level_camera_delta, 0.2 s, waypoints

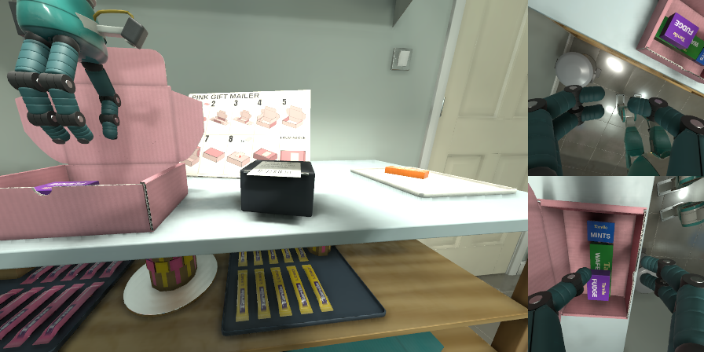R -231 -4 246, 0 100 1, 23 1 -97, 58, tips 0 -38 145, 12 37 147, -12 37 147. L -414 -55 95, 2 98 17, 88 -10 47, 24, tips 0 21 130, 12 -20 131, -12 -20 131. Base. Head -28 14. Camera 934, 0 24 97, 100 0 0

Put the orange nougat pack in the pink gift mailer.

R552501522499483499501t500500500i500501500m500500500 L500500501500500500500t500499499i500500500m500500500 B500500500
